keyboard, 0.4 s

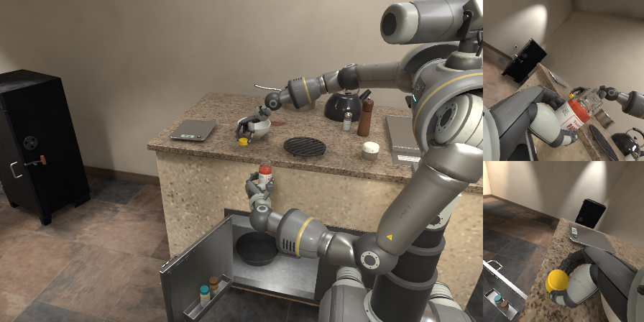R 5 617 1311, -17 94 -31, -87 0 48, 32, tips 13 16 104, 20 61 105, 5 60 105, -9 36 47, -19 36 42. L 73 597 971, 56 1 83, 83 0 -56, 34, tips 13 -14 104, 20 -62 105, 5 -61 105, -9 -36 47, -19 -35 43. Camera 1589, 0 48 88, 100 1 0

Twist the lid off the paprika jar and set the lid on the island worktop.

R> d2 f22 w7 e5 x15 L> a2 r5 w7 i1 q2 l1 x15
